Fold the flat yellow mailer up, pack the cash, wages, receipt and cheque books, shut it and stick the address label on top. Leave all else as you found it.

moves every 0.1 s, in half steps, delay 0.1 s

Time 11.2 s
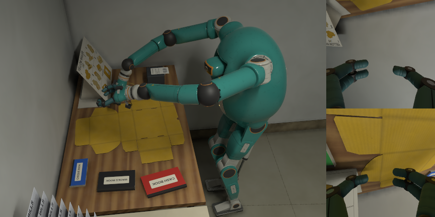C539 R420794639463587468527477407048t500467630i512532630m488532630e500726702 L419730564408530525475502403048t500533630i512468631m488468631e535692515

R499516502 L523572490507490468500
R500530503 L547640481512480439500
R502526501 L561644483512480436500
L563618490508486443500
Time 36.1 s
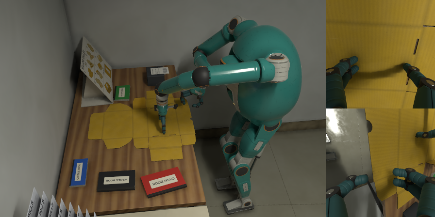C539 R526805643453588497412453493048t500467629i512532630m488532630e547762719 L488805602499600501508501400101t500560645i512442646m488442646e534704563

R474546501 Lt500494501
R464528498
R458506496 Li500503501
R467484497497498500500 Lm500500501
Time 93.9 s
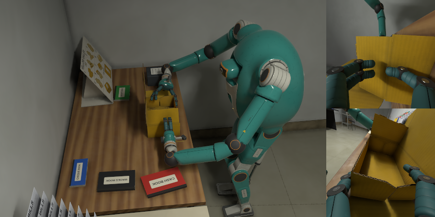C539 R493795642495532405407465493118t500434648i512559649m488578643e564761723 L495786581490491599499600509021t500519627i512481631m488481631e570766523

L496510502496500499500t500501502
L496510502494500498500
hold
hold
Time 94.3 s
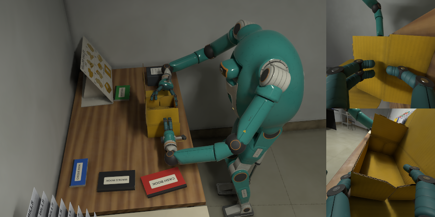C539 R493795642495532405407465493118t500434648i512559649m488578643e564761723 L495787582490495599500600506022t500520629i512481631m488481631e570766523

hold
L495506506477500497500
L496508512452500496500
L497510513444500495500e499458439
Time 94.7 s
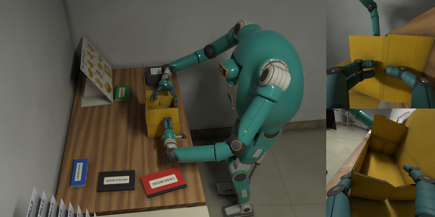C539 R493795642495532405407465493118t500434648i512559649m488578643e564761723 L494788582490512599501599488021t500519629i512481631m488481631e572764517

L496512515442500493500t500501501
L497514518440500492500
L497518518440502492500t500502502
L497522520440502492500
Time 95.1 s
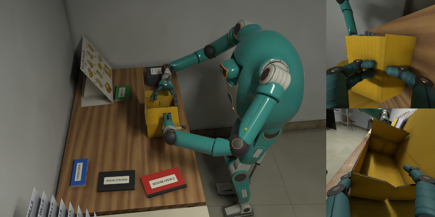C539 R493795642495532405407465493118t500434648i512559649m488579643e564761723 L494790584491548587505588452022t500519628i512480630m488480630e569755508

L499524522439502491500
L500526520439502491500m500500501
L498528519440502492500t500497500i500502500m500502500
L499530517442500493500
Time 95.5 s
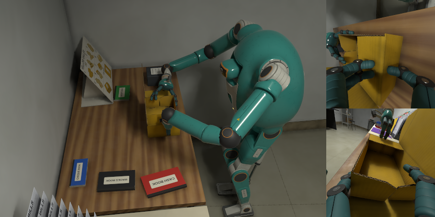C539 R493796642495532405407465493119t500434648i512559649m488579642e564761722 L494792585494584554508554417023t500521629i512481628m488480629e555738508

L499536514445500493500
L497536513450500492500
L497532510458500493500i500502500
L497528508468502496500t500496499
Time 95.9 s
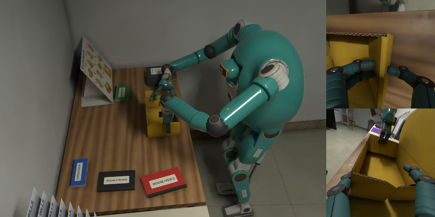C539 R493796642495532405407465493119t500434648i512559649m488580642e564761723 L494797586498598521510521403024t500521629i512480630m488480630e544733519

L498526506475502496500t500495498i500503499m500503499
L496526505482500497500
L496526505487500497500t500494498i500503499
L498526503491500498500
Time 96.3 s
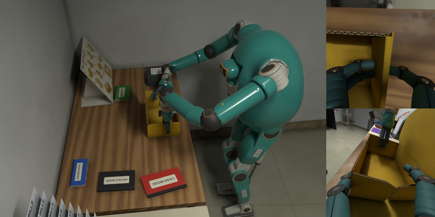C539 R493796642495532405407465493119t500434648i512559649m488580642e564761723 L494801585499600507510507401021t500520628i512482629m488482629e541732525

L499526504494500498500t500494499m500502500
L499528504t500494499i500503500m500503500
L499526504i500504499m500503499
L499518502500500497500t500493498i500504499m500504499
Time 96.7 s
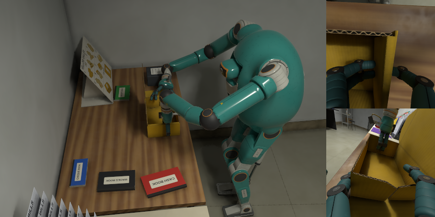C539 R493795642495532405407465493119t500434648i512559649m488580642e564761723 L494805585499600504510504401018t500519628i512483629m488483629e541733526

L499510502t500493498i500504499m500504499
L500506500t500493498i500504499
L498504499t500492498i500504499m500504499
L498502499i500505499m500504499
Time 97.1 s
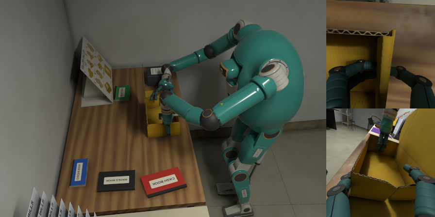C539 R493795642495532405407465493119t500434648i512559649m488580642e564761723 L494805584499600504510504401012t500515627i512486628m488486628e541734526

L498500499t500492497i500505498m500505498
Lt500492497i500506498m500506498
Lt500492496i500506497m500506498
Lt500492497i500507498m500506499
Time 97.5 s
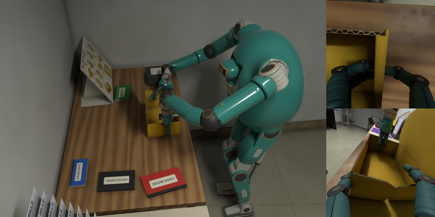C539 R493795642495532405407465493119t500434648i512559649m488580642e564761723 L494805583499600504510504401005t500511627i512489628m488489628e541734525

Lt500491496i500507497m500507498
Lt500490495i500508497m500507497
Lt500489494i500509496m500508496
L498502506503500500500t500491495i500507497m500507497
L499504504512502504500t500497499i500502499m500502499
L498504503523504510500t500501500i500499500m500499500
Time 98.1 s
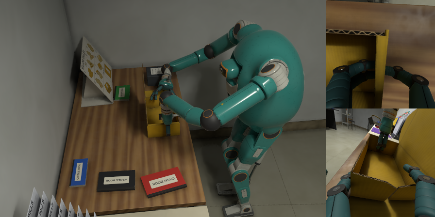C539 R493795642495532405407465493119t500434648i512559649m488580642e564761723 L494805583498600505510505401004t500511628i512490629m488490629e542734523

L498504503532504514500t500502500i500498500m500498500e536512447
L499506502536504515500t500503499i500497499m500497499
L499508502538504516500t500502499i500497499m500497499
L497508500538504516500
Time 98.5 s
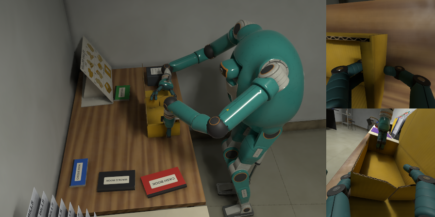C539 R493796642495532405407465493119t500434648i512559649m488580642e564761723 L494805584488595528505529404011t500515628i512486630m488487630e551738512

L496508499535504517500t500501500
L496506499527502514500i500500499
L497506500517500508500
L497504500t500499500
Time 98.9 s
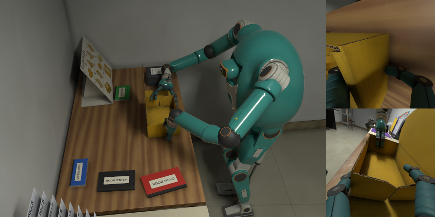C539 R493796642495532405407465493119t500434648i512559649m488580642e564761723 L494805584479585548499548413015t500517628i512484629m488484630e559742506

hold
Li500502499
Lt500498501
L497510500
L496516502
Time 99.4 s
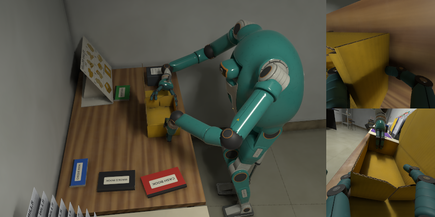C539 R493795642495532405407465493119t500434648i512559649m488580642e564761723 L494806584477584550499551414015t500517628i512484629m488484630e560742506

L496520502i500503499
L496524502m500502499
L498528503
L499532502i500504499
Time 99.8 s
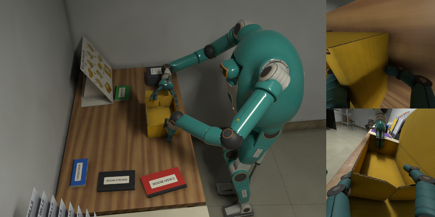C539 R493796642495532405407465493119t500434648i512559649m488580642e564761722 L494806584477584550499551414015t500516628i512484629m488484629e560743506

L499536502t500500502i500500501m500500501
L499538502t500499501i500501501m500501500
R500536503 L499538502
L500538500
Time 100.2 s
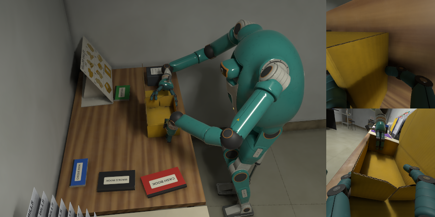C539 R493796642495532405407465493119t500434648i512559649m488580642e564761722 L494807584477584550499551414018t500517627i512479630m488484630e560743507

Li500505499
hold
hold
hold
hold
hold
L500538500
hold
L500540500
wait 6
R500530503
R500526503
R500522503
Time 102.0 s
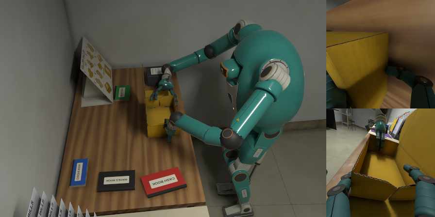C539 R493796642495532405407465493119t500434648i512559649m488580642e564761722 L494807584477584550499551414019t500517627i512479630m488484630e560743507

R500518503t500506501
R500518503
Ri500499499
Rm500481506
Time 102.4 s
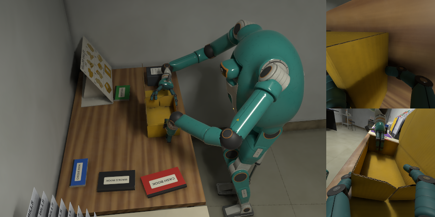C539 R493795642495532406406467493117t500435648i512559649m488578643e564761723 L494807584477584549499551414019t500517627i512479630m488484630e560743506

Rt500506501
Ri500499500m500481506
Rt500507500
Rt500505500m500483505
Rt500504500i500501500m500484505 L500542500
Rt500502500i500503499m500485504
Rt500501500i500504499m500487504
Rt500499500i500504499m500488504
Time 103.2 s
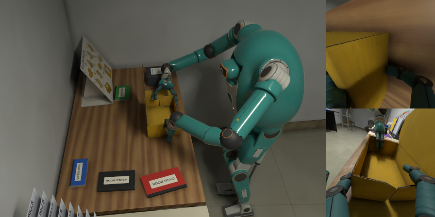C539 R493795642496532405406468493115t500435647i512559648m488575643e563760723 L494807584477584549499551414019t500517627i512479630m488484630e560743506

Ri500503499m500489504
Rm500488504
Rt500500499
Rm500488504
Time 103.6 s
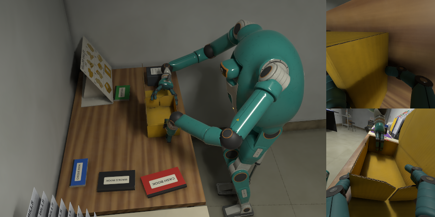C539 R493795642496532405406468493119t500433646i512562647m488575643e563760723 L494807584477584549499551414019t500517627i512479630m488484630e560743506

Ri500501500
Rm500489504
hold
hold
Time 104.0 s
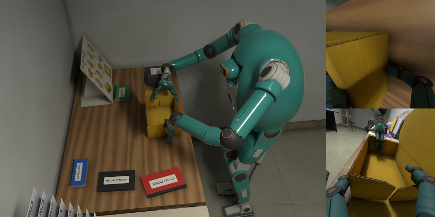C539 R493795642496532405406468493120t500433645i512564647m488576643e563760723 L494807584477584549499550414019t500517627i512479630m488484630e560743506

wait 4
Rt500500501 L500540500
hold
hold
Rt500501500
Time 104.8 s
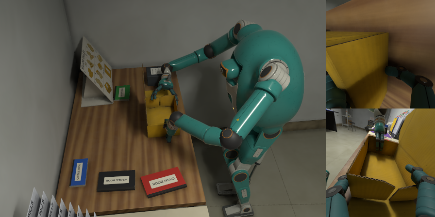C539 R493795642496532405406468493122t500431646i512564647m488576643e564760723 L494807584477584549499550414019t500517627i512479630m488484630e560743506

Rt500502500m500488504
Rt500503501i500499500 L500542500
Rt500502501
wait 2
Rt500501500i500501500 L500530500
L500516497
L498504496
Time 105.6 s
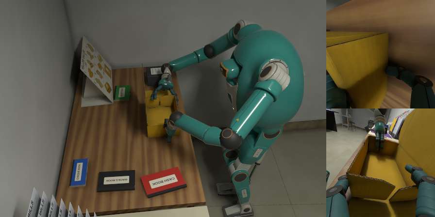C539 R493795642496532405406468493121t500431646i512563647m488576642e564761723 L494807584478584549499550414018t500517628i512480630m488484630e560743506

L498496496
Rm500489504 L498494496
Lt500497499m500503499
L498504499i500502499
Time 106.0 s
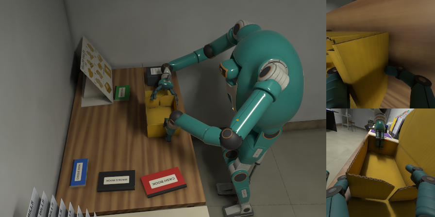C539 R493795642496532405406468493122t500431645i512564647m488575643e564760723 L493805584477584549499550414015t500516628i512483630m488484630e560742505

Lt500497499i500503499
Lt500497499i500504499m500504498
Lt500496498m500504498
Lt500496498i500504499m500505498
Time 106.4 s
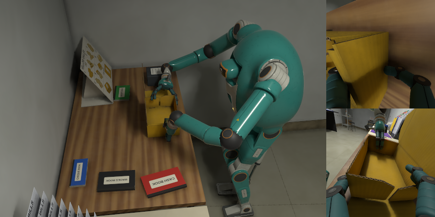C539 R493795642496532405406468493121t500431645i512564647m488575643e564760723 L493805583477584550499551414013t500515628i512485629m488485630e560742505

Lt500495497m500505498
Lt500494497i500504499m500505498
Lt500493497i500505499m500506498
L502506501i500505498m500506497
L504508501
Lt500495498i500503499m500504498
Lt500496498i500502499
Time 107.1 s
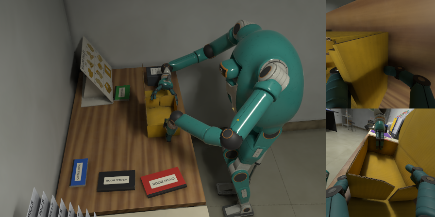C539 R493795642496532405406468493122t500431645i512564647m488575643e564760723 L494805583477584549498550414011t500514629i512486630m488486630e560742505

Lt500497499m500503499
Lt500498499i500501500m500502499
L502510501
L502514501
L502520501
L502524501i500502499m500503499
L503528500t500497500i500504498m500504498
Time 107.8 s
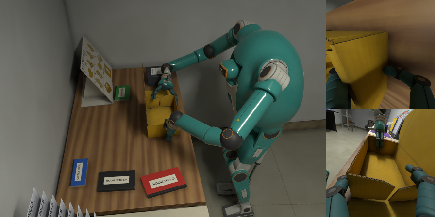C539 R493795642496532405406468493121t500431645i512564647m488575643e564760723 L494806583477584550499551414012t500514627i512484631m488486631e560742506

L503534500t500496500i500506498m500505498
L503536500t500494499i500507497m500506497
L503538500t500493498i500509497m500508496
L503540500t500492498
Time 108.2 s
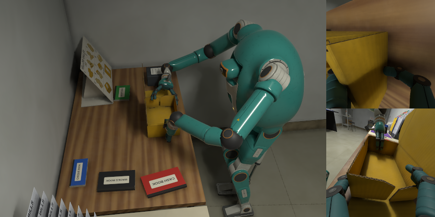C539 R493795642496532405406468493121t500432646i512564647m488576642e564760723 L493806583477584549499550414011t500513626i512484629m488486630e560743506

Li500509497m500509496
L503540500
Lt500492498
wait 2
Lt500495499i500505499m500505498
L503538500t500499500i500501500m500501500
Lt500501500i500499500m500499500
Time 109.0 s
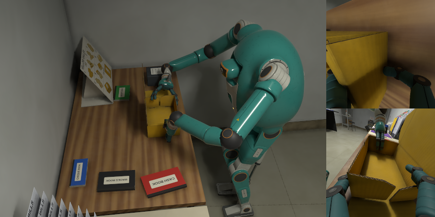C539 R493795642496532405406467493121t500432646i512564647m488576642e564761723 L493806583477584549499550413012t500513626i512483629m488486630e560743506

Li500501500
Lm500501500
L504536498
L504538498t500502504i500500501
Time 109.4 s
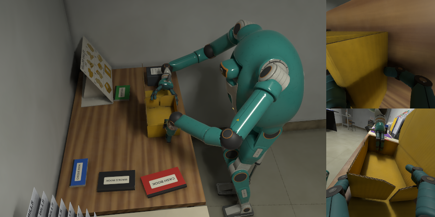C539 R493795642496532405406467493121t500432646i512564647m488576642e564761723 L493807584478584550499551414015t500514625i512479630m488485631e560743506

Lt500500503i500502500m500503499
L504540498
L504540498
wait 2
R502520501 L504542498
R502516501 L504546498
L504548498
